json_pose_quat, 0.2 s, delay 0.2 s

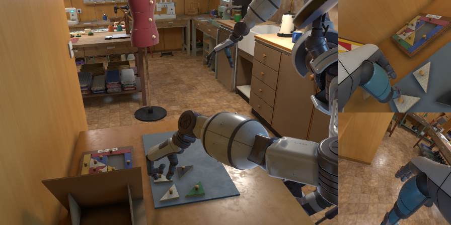R 559 -546 225, 0 0 -100, 100 0 0, 119, tips 21 -14 152, 30 130 154, 6 130 155. L 683 426 88, 1 -2 -100, -97 -25 0, 12, tips 21 -35 153, 23 -81 155, 8 -55 92. Base. Camera 433 1197 738, 24 -87 -44, -97 -25 -4
{"right": {"position": [0.559, -0.546, 0.225], "rotation": [0.000, -0.707, -0.707, -0.001], "gripper": 0.119, "thumb": [0.021, -0.014, 0.152], "index": [0.030, 0.130, 0.154], "middle": [0.006, 0.130, 0.155]}, "left": {"position": [0.683, 0.426, 0.088], "rotation": [0.004, 0.790, -0.613, 0.008], "gripper": 0.012, "thumb": [0.021, -0.035, 0.153], "index": [0.023, -0.081, 0.155], "middle": [0.008, -0.055, 0.092]}, "base": [0.000, 0.000, 0.000]}

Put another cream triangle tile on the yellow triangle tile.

{"right": {"position": [0.560, -0.546, 0.224], "rotation": [0.000, -0.707, -0.707, 0.000]}, "left": {"position": [0.649, 0.436, 0.068], "rotation": [0.007, 0.817, -0.576, 0.000], "thumb": [0.021, -0.034, 0.153], "index": [0.023, -0.080, 0.155], "middle": [0.008, -0.055, 0.093]}}
